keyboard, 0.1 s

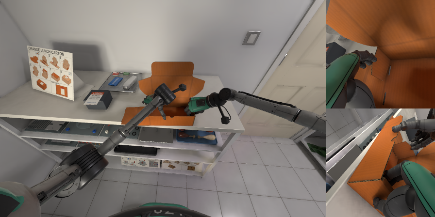R 160 479 446, 0 91 41, -100 0 1, 5, tips 14 37 123, 24 57 125, 6 57 125, -10 43 56, -22 41 51. L -34 452 448, 2 100 6, 55 4 -84, 96, tips 17 24 116, 20 -118 117, 3 -119 118, -13 -119 115, -28 -116 94. Base. Head 3 43. Camera 1426, 0 70 71, 100 0 0

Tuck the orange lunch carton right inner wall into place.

R> f1 w1 k1 x5
